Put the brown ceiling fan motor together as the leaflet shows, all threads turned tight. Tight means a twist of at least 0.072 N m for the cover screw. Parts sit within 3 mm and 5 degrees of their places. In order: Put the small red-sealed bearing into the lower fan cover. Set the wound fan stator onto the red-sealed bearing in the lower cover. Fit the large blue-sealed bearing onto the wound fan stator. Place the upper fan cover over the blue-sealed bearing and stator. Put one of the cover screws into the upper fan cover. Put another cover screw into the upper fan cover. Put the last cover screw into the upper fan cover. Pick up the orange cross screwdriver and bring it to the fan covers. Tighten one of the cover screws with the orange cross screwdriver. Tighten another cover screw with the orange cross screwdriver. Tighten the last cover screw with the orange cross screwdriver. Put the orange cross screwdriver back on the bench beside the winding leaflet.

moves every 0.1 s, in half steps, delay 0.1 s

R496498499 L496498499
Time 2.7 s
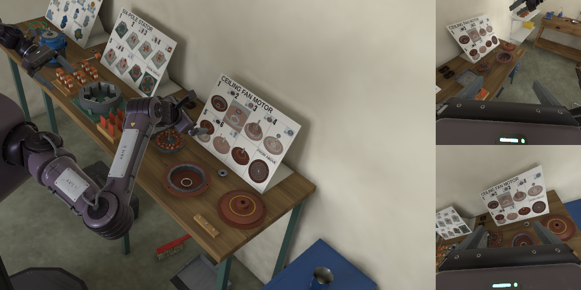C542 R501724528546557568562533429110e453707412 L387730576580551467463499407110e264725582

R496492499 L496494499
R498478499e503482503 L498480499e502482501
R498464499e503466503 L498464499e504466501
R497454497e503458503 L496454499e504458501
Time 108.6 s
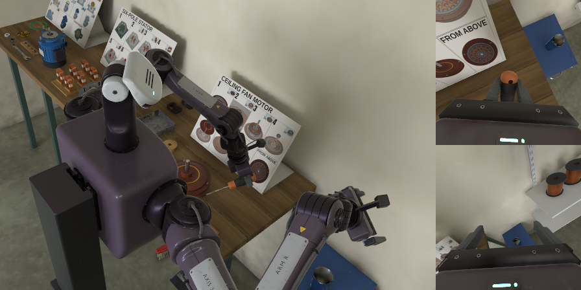C542 R613711424568557545531533411110e525694335 L553790526540591509521500402033e466694553

L490440522506512466500
L488446523506512466500
L488450523504512465500
L485458524501514466500
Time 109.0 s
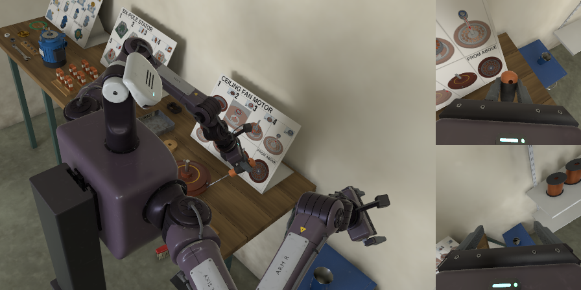C542 R613711424568557545531533411110e525695335 L551777531563577508513500401033e448691561

L481464525500518468500
L479468524500518468500
L476472526501518466500
L474478525499518468500
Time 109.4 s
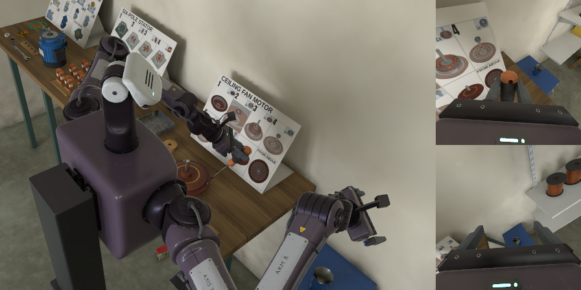C542 R613711424568557545531533411110e525695335 L548769536581559500501499400033e428695565

L472484526497520467500e435538498
L471488528497520467500e443536493
L469492527496520469500
L468496525495522471500
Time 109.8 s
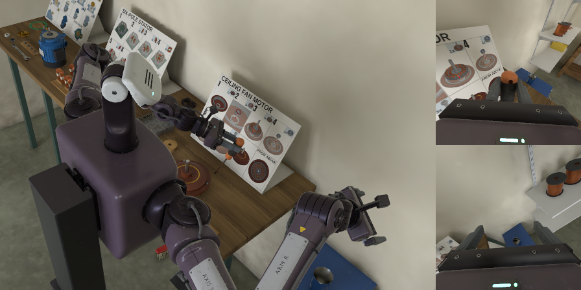C542 R613711424568557545531533411110e525694335 L542765542592537487486499401032e413702564

L466502524493522472500
L466508524493522472500
L464514523491524471500
L464518523490524473500
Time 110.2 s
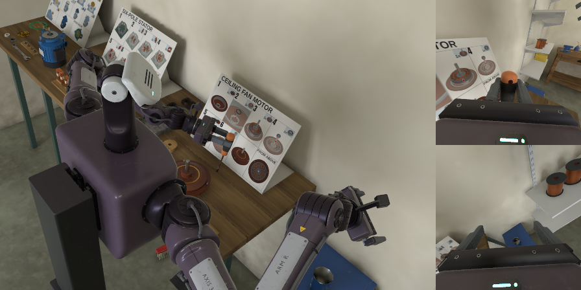C542 R613711424568557545531533411110e525694335 L535765548594516470469499405032e409708563

L465522522490522475500
L469520517490520480500
L475516510493516485500
L485510505497510490500
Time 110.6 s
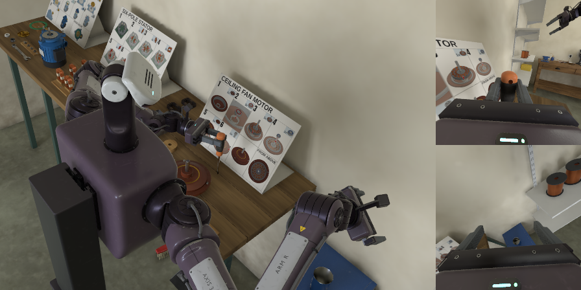C542 R613711425568557545531533411110e525694335 L528770553588496453453499412032e414719563

hold
hold
hold
L496498499
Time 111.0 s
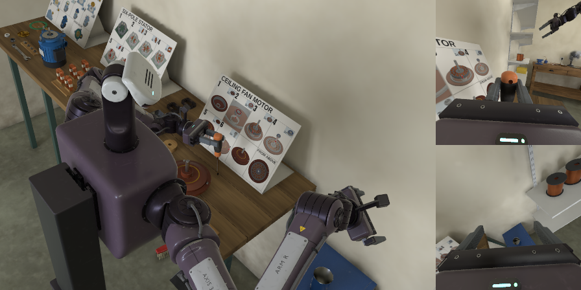C542 R613711424568557545531533411110e525694335 L527772554586492449449500414032e416723562

L496500499498500499507
L498502499
L498506499
L498506499
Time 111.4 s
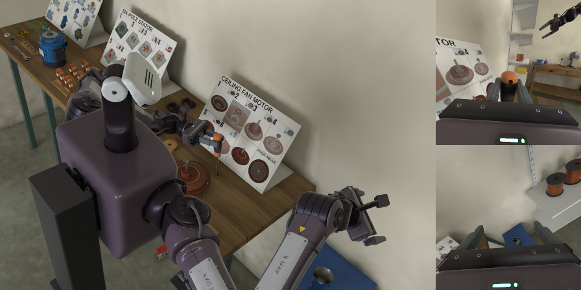C542 R613711424568557545531533411110e525694335 L526772554586491450449500414032e416724561

L498510499506500508500
L498512499512500521500
L497514501517500531500
L494516500518500534500e476440508
